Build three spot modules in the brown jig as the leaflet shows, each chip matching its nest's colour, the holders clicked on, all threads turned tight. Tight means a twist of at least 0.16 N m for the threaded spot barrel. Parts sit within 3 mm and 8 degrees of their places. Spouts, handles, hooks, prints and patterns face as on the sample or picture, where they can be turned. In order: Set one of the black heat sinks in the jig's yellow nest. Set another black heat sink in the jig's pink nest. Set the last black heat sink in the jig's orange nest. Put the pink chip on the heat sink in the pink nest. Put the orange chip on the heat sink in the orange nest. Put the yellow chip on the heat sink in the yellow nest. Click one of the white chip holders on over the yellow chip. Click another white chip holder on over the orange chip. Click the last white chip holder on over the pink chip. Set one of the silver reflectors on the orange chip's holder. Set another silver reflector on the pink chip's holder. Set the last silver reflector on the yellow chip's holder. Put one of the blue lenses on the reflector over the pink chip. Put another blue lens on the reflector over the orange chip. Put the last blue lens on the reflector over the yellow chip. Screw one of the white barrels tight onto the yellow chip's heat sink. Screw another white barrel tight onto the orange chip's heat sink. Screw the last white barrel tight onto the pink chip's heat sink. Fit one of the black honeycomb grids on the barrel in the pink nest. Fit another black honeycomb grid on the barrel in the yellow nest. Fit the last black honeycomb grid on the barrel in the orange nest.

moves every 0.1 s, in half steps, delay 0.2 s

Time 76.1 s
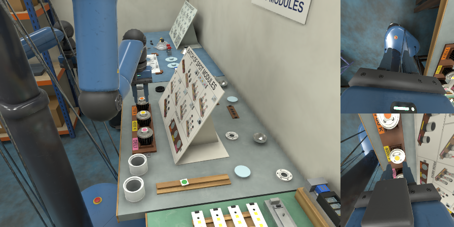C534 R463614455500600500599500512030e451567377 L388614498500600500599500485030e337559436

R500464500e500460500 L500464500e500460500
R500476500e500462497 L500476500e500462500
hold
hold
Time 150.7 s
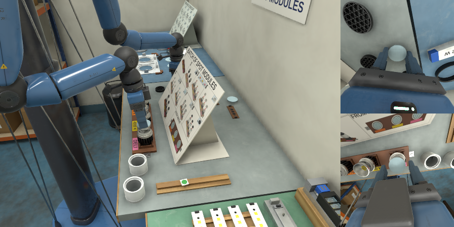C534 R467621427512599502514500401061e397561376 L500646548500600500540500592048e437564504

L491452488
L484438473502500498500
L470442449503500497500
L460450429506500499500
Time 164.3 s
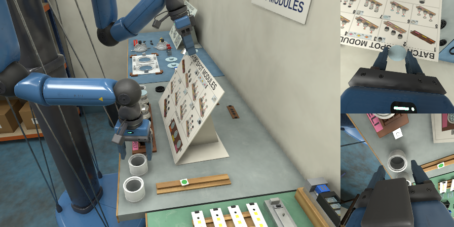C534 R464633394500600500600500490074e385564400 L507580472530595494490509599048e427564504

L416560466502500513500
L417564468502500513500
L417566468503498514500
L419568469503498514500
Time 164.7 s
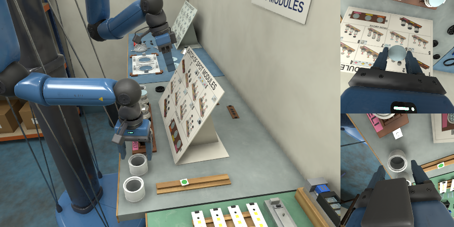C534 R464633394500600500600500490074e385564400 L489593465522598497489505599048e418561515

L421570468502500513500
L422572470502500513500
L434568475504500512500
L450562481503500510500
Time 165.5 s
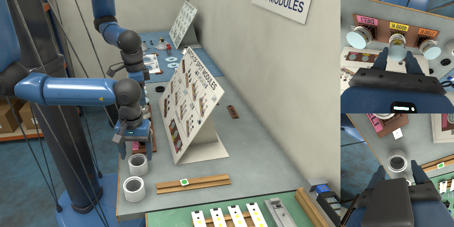C534 R464633394500600500600500490074e385564400 L463619455509600501488500599048e423560527

L500500500
L500500500
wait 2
L500508500501500502500
L497516499
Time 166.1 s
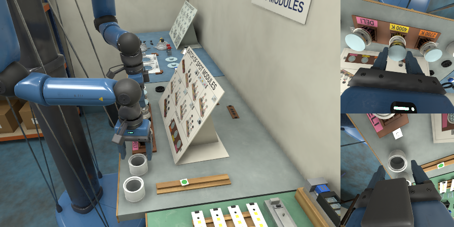C534 R464633394500600500600500490074e385564400 L463619455508600501488500599048e423560527

L499518498
L500516500
L500514500
L500510500
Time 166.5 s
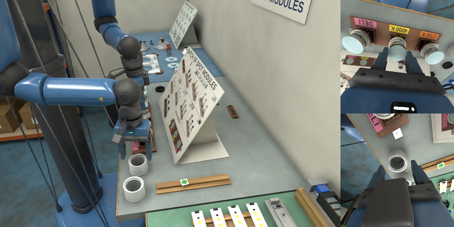C534 R464633394500600500600500490074e385564400 L463623455508600502488499599048e424560526

L500504500
hold
hold
R500506500 L500504500500500500513
R500516500
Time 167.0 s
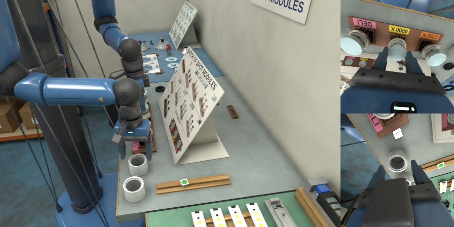C534 R464633394500600500600500490074e385564400 L463624455508600501488500599048e424560526

R500524500
R502530499
R502524499
R500516500499500498477 L500498500
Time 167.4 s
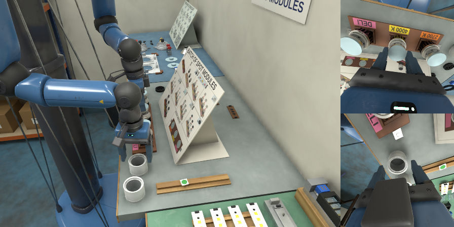C534 R463637394499600500600501490074e386564400 L463624455508600501488500599061e424560526

L500490500
L498480501
L498468501499500503500
R500500500 L500464500498500505500
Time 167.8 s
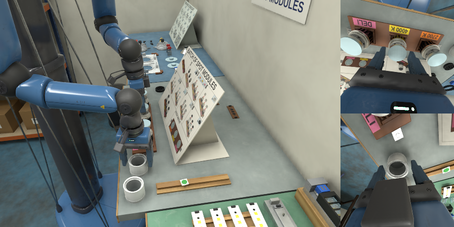C534 R464640394500600499600500490074e386564400 L463623455508600501488500599061e424560526

L502474499501500502500
L502486499501500497500
L500494500500500496500
R500498500
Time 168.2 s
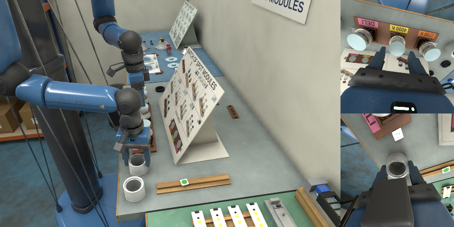C534 R464640394500600499600500490058e386564400 L463617455506600501488500599061e423560526

R500488500
R499472498
R496456493
R490448485
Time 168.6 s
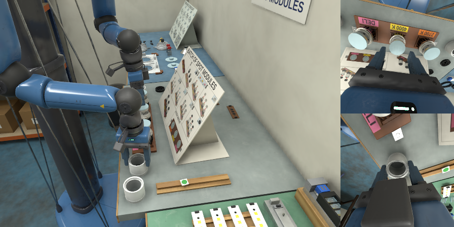C534 R464638394500600499600500490058e385564400 L463617455508600501488500599061e423560527

R487462482
R487480484
R493492490
hold
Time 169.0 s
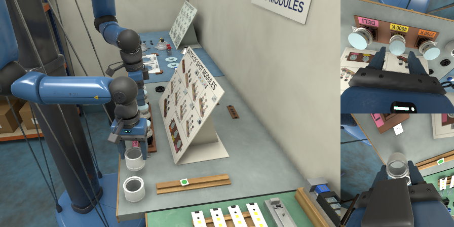C534 R462629391500600500600500490058e382563401 L463617455508600501488500599061e423560527

hold
hold
B498502500
B492506500
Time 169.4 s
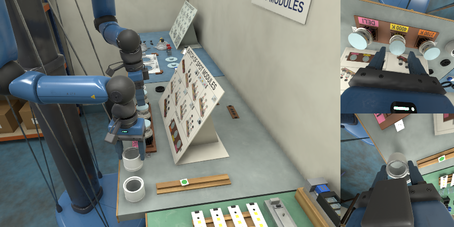C534 R461629390500600499600500490058e382563402 L463617455508600501488500599061e423560527

B483511500
B475517500
B469522500
B465526501
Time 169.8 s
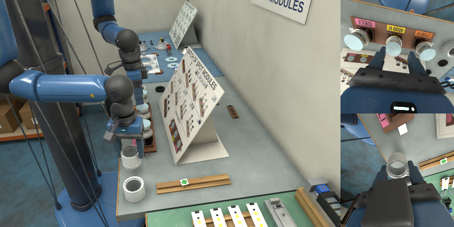C534 R457629396500600500600500490058e377563408 L459617461508600502488499599061e419560533

B462527501
B462527500
B464526500
B468523500
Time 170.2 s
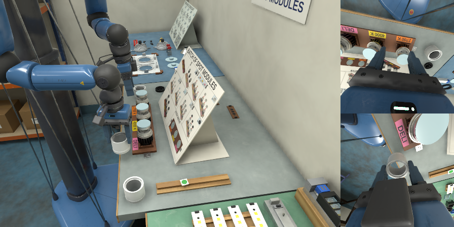C534 R445628414500600499600500490058e366563425 L447617479508600501487500599061e408560550

B473519500
B480514500
B489508500
hold
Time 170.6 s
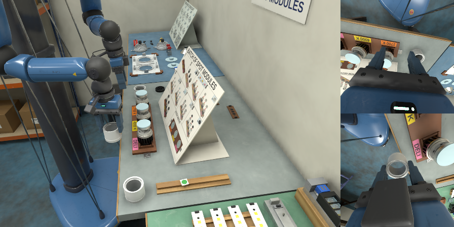C534 R437628427500600499600499491058e358563438 L439616492508600501487500599061e399560563

R505504493503500501500
hold
hold
R497496504
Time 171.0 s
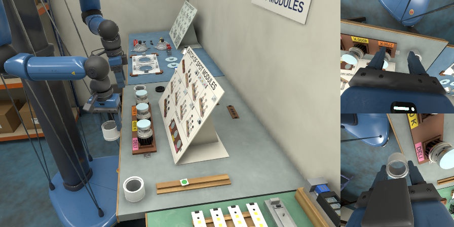C534 R437629426500600500600500490058e358563439 L439617492508600501487500599061e399560564

hold
hold
R500500500
hold
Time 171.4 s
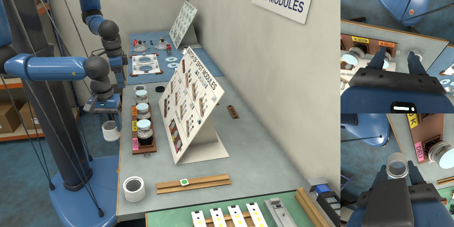C534 R436628427500600500600500490058e358563439 L438616493508600501487500599061e399560564

hold
R507494505500490500500 L501488502500498500513
R512484514500478500500 L501476506500492500500
R522472525500462500500 L508478521496474502500
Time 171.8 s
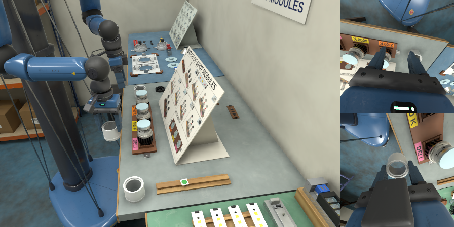C534 R437628427500600500600500494058e358563438 L439616492508600501487500599061e399560564

R531464534500446500500 L517488534496452504500
R538460539500434500500 L525506546496434506500
R542458544500430500500 L528520551496424504500
R545456545500428500500 L530530554497420504500
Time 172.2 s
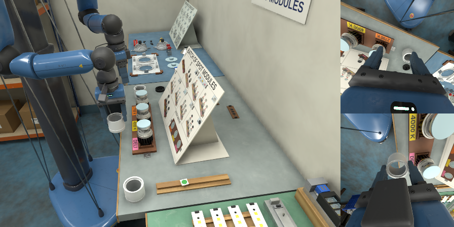C534 R443621434500600500595500532058e363564437 L442613499505600500455502589074e393559563

R545456545500426500500 L531534556497420504500
R544462547503424501500 L531540556499420503500
R544468547503426501500 L528544555499422503500
R542478544500430500500 L524548544501436502500
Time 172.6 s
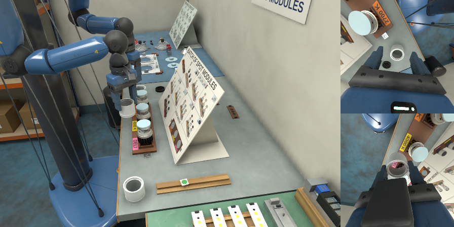C534 R453612444500600500562500578058e375565436 L449621512501600500411501546074e383557557

R537488542500438500500 L518548531501452502500
R531500534502450499500 L510538520500474500500
R522508522502464499500 L504526507501490497500
R511512512500480500500 L500512500
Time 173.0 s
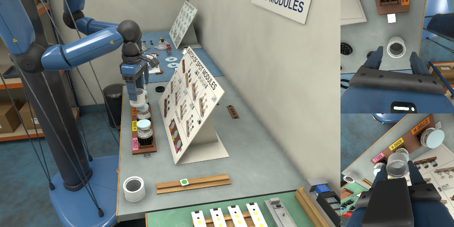C534 R462609453500600500519500598058e384564438 L453631519499600500401499510074e381558550

R503514505500492500500 L500502500
L500500500500502500500
R500502500
R500500500500500500500
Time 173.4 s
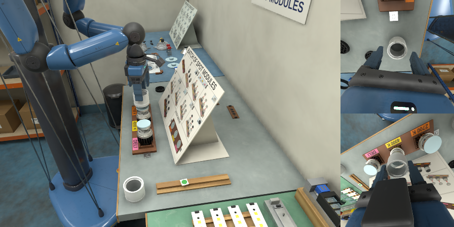C534 R463612455500600500510500600058e386564439 L453633519500600500400500509074e381558550

hold
hold
R500508500
R500518500
R500522500
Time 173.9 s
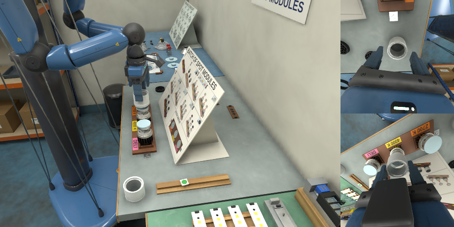C534 R463613455500600500510500600058e386564439 L453633519500600500400500510074e381558550

R500524500
R500526500
R500528500
R500526500
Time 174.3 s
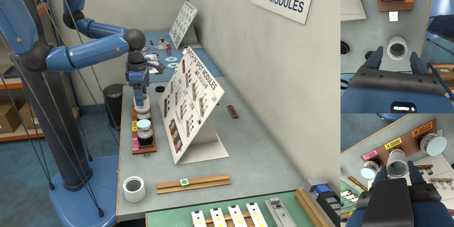C534 R463618455500600500510500600058e385564439 L453633519500600500400500510074e381558550

R500526500
R500522500
R500516500
R500508500
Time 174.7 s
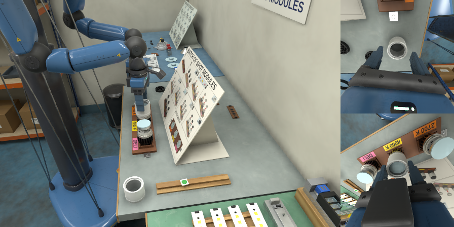C534 R463624455500600500510500600058e385564439 L453633519500600500400500510074e381558550

hold
R500504500
hold
R500504500500508500500
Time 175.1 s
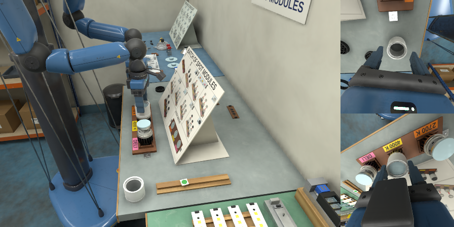C534 R463625455500600500510500600058e385564439 L453633519500600500400500510074e381558550

R500504500500544500500
R500504500500584500500
R500504500500604500500
R500504500500608500500
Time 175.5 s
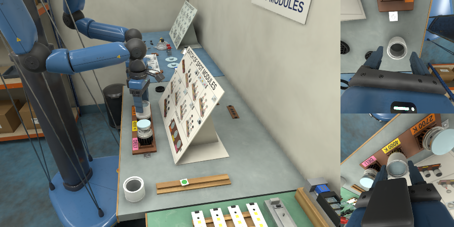C534 R463625455500600500541500591058e385564439 L453633519500600500400500510074e381558550

R500504500500608500500
R500504500500608500500
R500504500500608500500
R500504500500606500500
